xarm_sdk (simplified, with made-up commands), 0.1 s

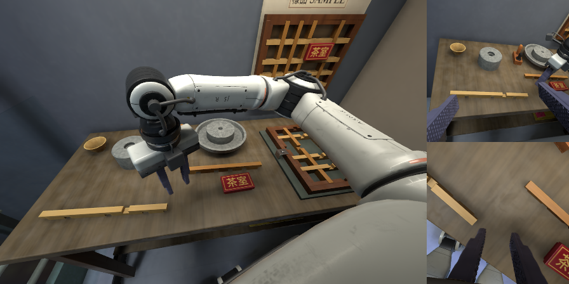R 379 -40 901, 4 0 -100, 21 -98 1, 39. L 274 334 1132, 64 -54 -55, -39 -84 37, 128. Base. Head -26 42. Camera 145 -36 1247, 67 -32 -67, -43 -90 0
right.set_servo_cartesian([378.6, -40.0, 901.4, 179.7, -2.3, 12.1])
right.set_gripper_position(259)
left.set_servo_cartesian([273.6, 333.9, 1131.8, 145.7, -48.4, 2.0])
left.set_gripper_position(850)
base.move(0.0, 0.0, 0.0)
head.move(-25.7, 42.1)

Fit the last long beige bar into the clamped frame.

right.set_servo_cartesian([386.7, -9.6, 898.3, 179.9, -2.5, 21.1])
left.set_servo_cartesian([273.5, 333.9, 1131.8, 145.7, -48.4, 2.0])
base.move(-0.1, 0.0, 0.0)
